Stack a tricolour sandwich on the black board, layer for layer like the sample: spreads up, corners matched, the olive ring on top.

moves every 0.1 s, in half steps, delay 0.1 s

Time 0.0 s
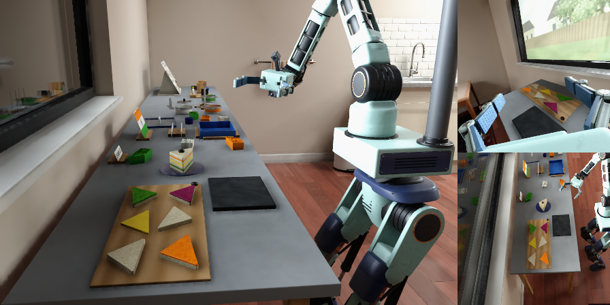C516 R519534556449507414415486550138e590454585

hold
B501498500
B504494500
B509489500
B513483500
B516478500
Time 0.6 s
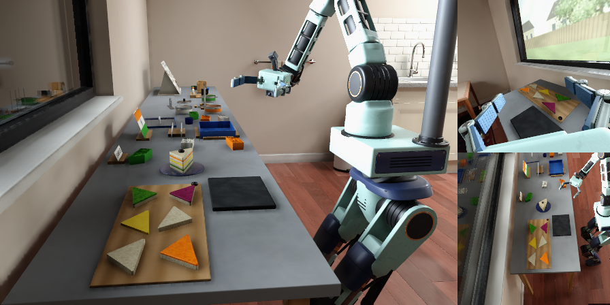C516 R516534558449507414415486550138e588454587

B519473500
B522470500
B525467500
B526465500
B526464500
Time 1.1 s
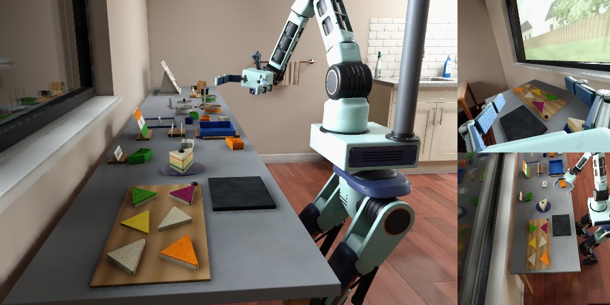C516 R502534573449507414415486550138e574454600

B526464501
B525466501
B523468500
B521471500
B519475500
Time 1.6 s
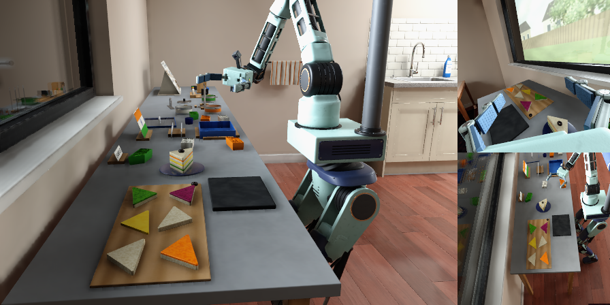C516 R485534589449507414414486550138e558454617

B516479500
B512484500
B507490500
B503495500
hold
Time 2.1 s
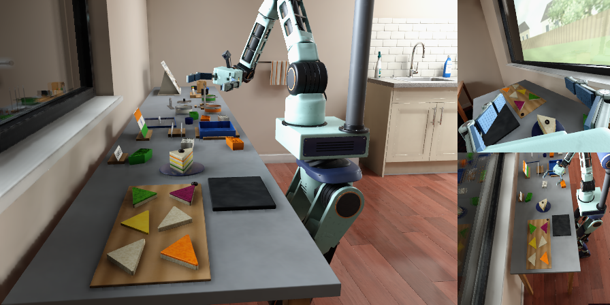C516 R477534597449507414414486550138e549454626

hold
hold
hold
R488514486505492497493
R475528469510484492482
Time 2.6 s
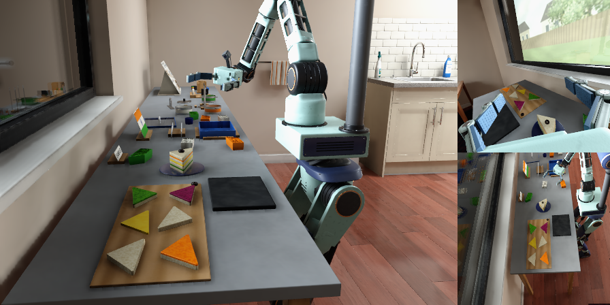C516 R477534597449507414414486549138e548454626

R464540453514476488500
R459544446518472489477
R453548441520470489500
R451548441520470489487
R450548438522472492500
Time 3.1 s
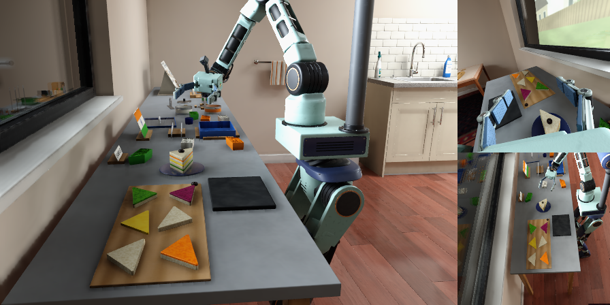C516 R467546583474524407403490524107e536458626

R450546438523472494482
R450546437523472494500
R448546436523472496483
R448548436523472498500
R447548434523472498483
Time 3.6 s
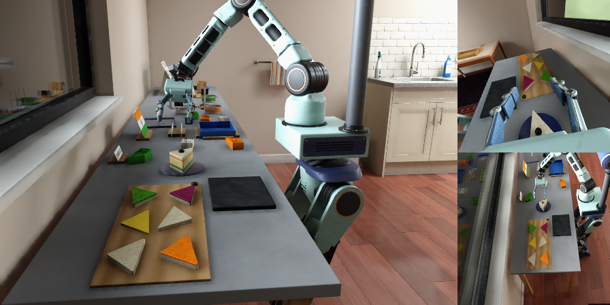C516 R453558565503544410400493494075e516464621

R447546432522472500500
R447544430524472502489
R447536430524474504500
R448526428523474506500
R450520428523472506500
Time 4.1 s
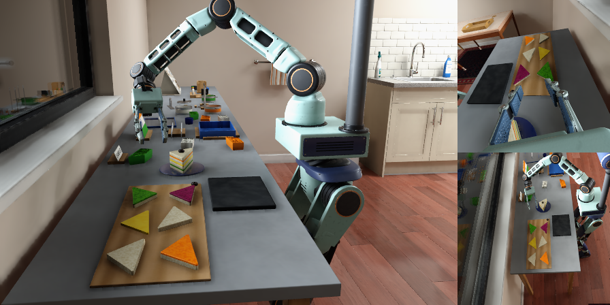C516 R438570546525562426406497466057e495475606

R450526428523472508500
R453544431521474510500
R458560438517478509500
R469562454513484506500
R481550470507490505500
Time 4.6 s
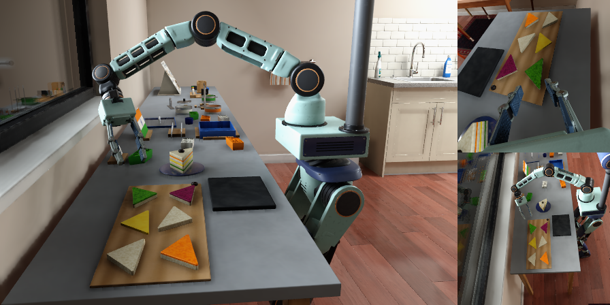C516 R426581527537576447418500443057e480490584

R490528486503494505500
hold
hold
hold
hold
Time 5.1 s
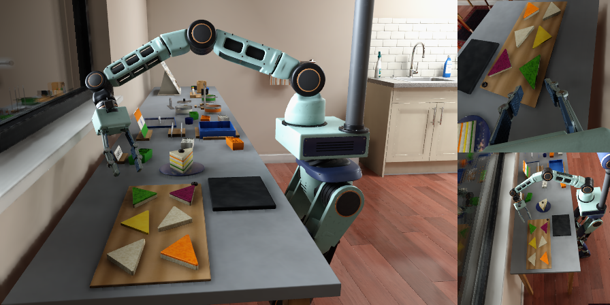C516 R425587525537579450420500440057e477496579

R515516486500500500497
R531534473
R536544468500500500495
R531544473
R522540479
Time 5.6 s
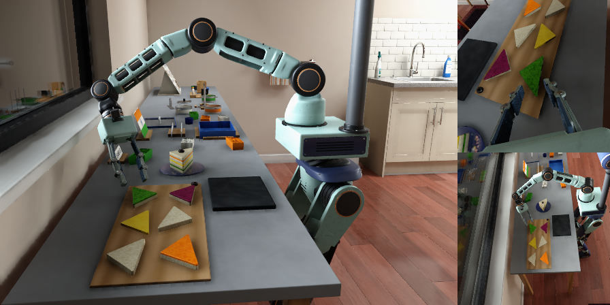C516 R431594519537578450420500440052e477495578

R513532486
R505518493
hold
hold
R500500502
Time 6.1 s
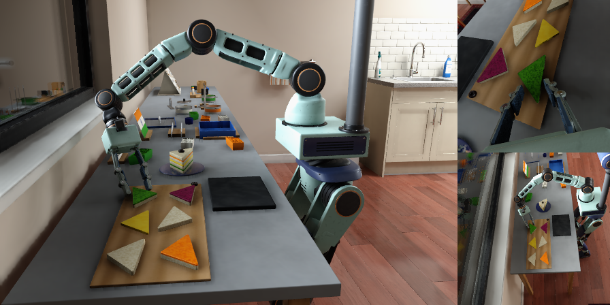C516 R433599517537579450420500440052e477496577

R500498502500500500490
R498498502500500500472
hold
hold
hold
hold
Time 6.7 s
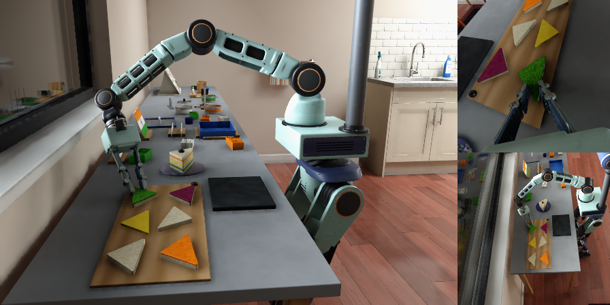C516 R433599517537578450420500440024e477496577

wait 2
R503482496
R507464493
R510454488
R513454484e514468500
R516454476e514468498
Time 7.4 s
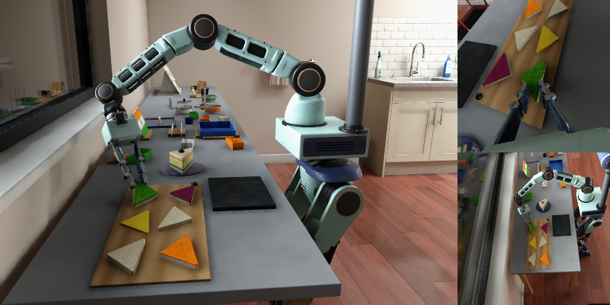C516 R434593516537579450420500440024e479491577

R521458473500500498495
R524462466
R527466464
R522458469
R514450480
